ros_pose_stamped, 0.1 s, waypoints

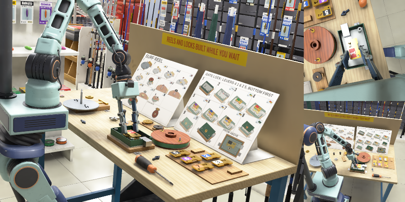R 329 -182 921, 2 -37 -93, -100 -7 1, 41. Base. Camera -475 -1557 1480, 53 81 -27, 85 -52 9
pose: {position: {x: 0.3292, y: -0.1820, z: 0.9209}, orientation: {x: 0.718, y: -0.670, z: 0.135, w: 0.130}}
gripper: {position: 0.0407}
base: {forward: 0.0000, left: 0.0000, turn_left: 0.000}

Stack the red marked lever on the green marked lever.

pose: {position: {x: 0.3292, y: -0.1820, z: 0.9124}, orientation: {x: 0.720, y: -0.669, z: 0.137, w: 0.127}}
gripper: {position: 0.0289}
base: {forward: -0.0004, left: 0.0003, turn_left: 0.000}
